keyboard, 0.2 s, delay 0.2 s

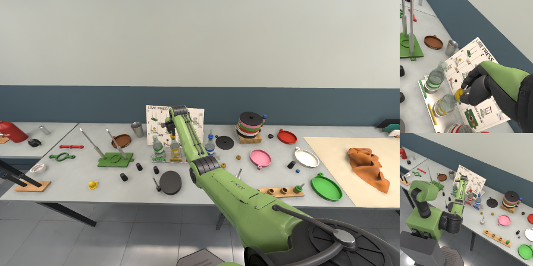R -163 539 573, 0 100 0, -54 0 84, 13, tips 15 32 125, 24 61 126, 7 60 126, -10 40 66. Base. Camera 783, 0 69 73, 100 0 0

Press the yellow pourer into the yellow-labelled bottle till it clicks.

> f2 x13 thumb 0 -2 0 ring 0 -1 -1
